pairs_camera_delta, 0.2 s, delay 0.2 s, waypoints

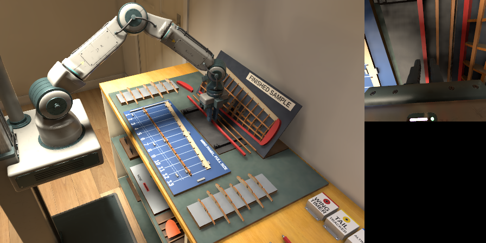R 126 -17 1234, -2 78 62, 88 -28 38, 18. Base. Camera 801, 2 -79 -62

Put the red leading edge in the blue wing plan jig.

position x=+3 y=+9 z=+3 rotation rx=-0.2 ry=+0.6 rz=-0.3 | base forward=+0 left=+0 turn_left=+0.1
